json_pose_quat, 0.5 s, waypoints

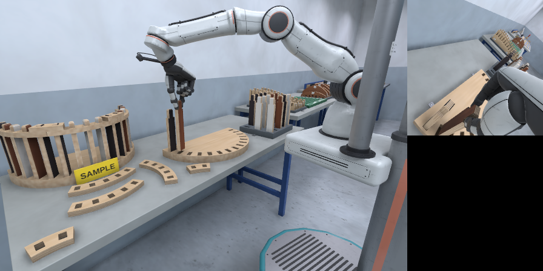R 553 470 238, -1 -1 -100, 54 -84 0, 7, tips 21 47 176, 22 87 178, 9 64 89, -14 61 79, -31 59 72. Base. Camera -341 849 402, 83 -47 -31, -50 -87 -2
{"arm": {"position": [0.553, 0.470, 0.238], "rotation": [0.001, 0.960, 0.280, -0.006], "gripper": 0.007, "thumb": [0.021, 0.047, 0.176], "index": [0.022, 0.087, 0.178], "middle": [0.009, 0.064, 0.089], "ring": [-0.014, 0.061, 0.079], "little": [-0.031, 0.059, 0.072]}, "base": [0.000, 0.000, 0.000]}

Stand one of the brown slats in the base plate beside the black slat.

{"arm": {"position": [0.558, 0.475, 0.222], "rotation": [0.003, 0.960, 0.280, -0.003], "gripper": 0.000, "thumb": [0.024, 0.067, 0.170], "index": [0.025, 0.066, 0.171], "little": [-0.030, 0.059, 0.073]}}
